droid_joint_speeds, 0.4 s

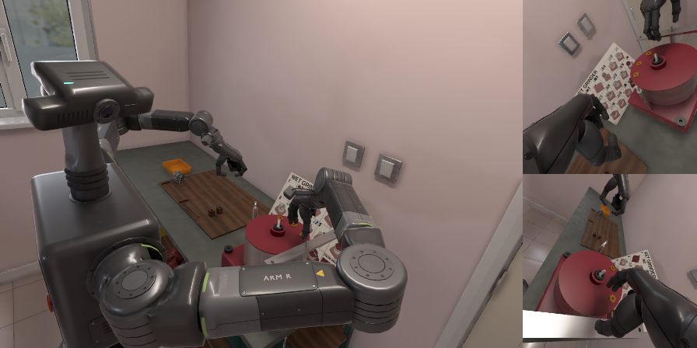R joints 101 38 -94 92 109 -58 -19, 492 -77 311, -1 -2 -100, 35 94 -2, 64, tips 15 8 125, 24 86 125, 7 86 125, -10 41 66, -21 39 59. L joints 121 66 -112 111 94 -56 17, 462 260 334, 0 0 -100, -88 48 0, 16, tips 17 -25 107, 17 -69 108, 6 -44 74, -10 -40 66, -22 -39 59. Torso joints 382. Base. Camera -61 -550 812, 58 70 -43, 79 -60 8

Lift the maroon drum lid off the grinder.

[0.36, -0.44, -0.40, 0.28, -1.04, 0.17, 2.36, 0.34, 0.000, 0.000, 0.000, 0.000, 0.000, 0.000, 0.000, 0.000, 0.000, 0.000, 0.000, 0.000, 0.000, 0.000, 0.000, 0.00, 0.00, 0.00, 0.00, 0.00, 0.00, 0.00, 0.83, 0.000, 0.000, 0.000, 0.000, 0.000, 0.000, 0.000, 0.000, 0.000, 0.000, 0.000, 0.000, 0.000, 0.000, 0.000, 0.001, 0.000, 0.000, 0.000]
